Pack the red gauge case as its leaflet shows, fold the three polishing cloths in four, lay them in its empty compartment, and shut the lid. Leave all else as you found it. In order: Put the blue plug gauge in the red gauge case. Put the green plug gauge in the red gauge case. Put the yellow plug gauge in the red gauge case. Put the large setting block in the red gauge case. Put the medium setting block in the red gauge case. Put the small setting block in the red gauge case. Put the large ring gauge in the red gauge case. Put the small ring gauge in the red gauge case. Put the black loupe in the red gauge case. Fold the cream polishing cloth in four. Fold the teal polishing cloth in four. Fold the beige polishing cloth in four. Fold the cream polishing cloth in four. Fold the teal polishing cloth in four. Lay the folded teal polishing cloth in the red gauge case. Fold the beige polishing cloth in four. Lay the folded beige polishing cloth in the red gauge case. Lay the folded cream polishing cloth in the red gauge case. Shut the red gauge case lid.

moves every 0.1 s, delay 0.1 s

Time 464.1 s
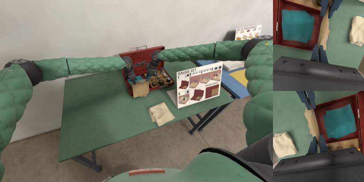C549 R519666422470595488467501594010e629563359 L495666414528596508533498406004e381577336 E486549

R500495499 L499495499502499494500
R499494498500500501500 L499494499502499493500
R499495498e491501506 L499494499503500493500
R499495499e492501505 L500495498503500493500
R499494500499500500500 L500494499502500492500
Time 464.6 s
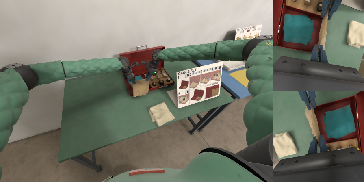C549 R519664422469594488467501594010e630561359 L495664414538592512533499406004e375581333 E486549

R500495499 L499494499502500492500
L499496499502500494500
R500495499 L500495499502500495500
L500496498501500496500
R499497498 L500497498501500497500
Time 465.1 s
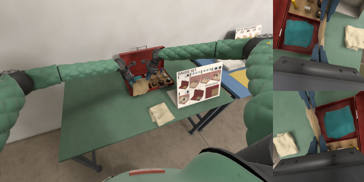C549 R519663423469594487467502594010e630561359 L495663414549586515533498406004e371585329 E486549

R499498498
hold
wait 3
L499497498
hold
hold
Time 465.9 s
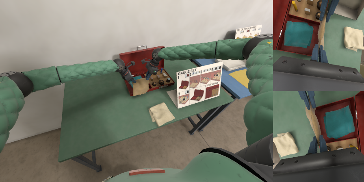C549 R519663422469594487467502594010e630561359 L495662414550585516533498406004e370586329 E486549

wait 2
R499499501 L498500501
R498501504500500501500 L497501503e509503505
R496504507 L497503507499500501500
R495506511500501501497 L496505511499500502500
R494507515 L494509514499500503500
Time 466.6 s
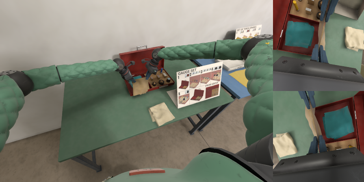C549 R518664425468594487467502594007e628563360 L495664417549586515533498406004e373585330 E486549

R493509516e476512513 L492510516
R493510517501500500500e474511514 L492510517500500502500
R493510518501500501500 L492510517500500503500
R494510517501500501497 L493510516
R494510516 L494510516500499502500
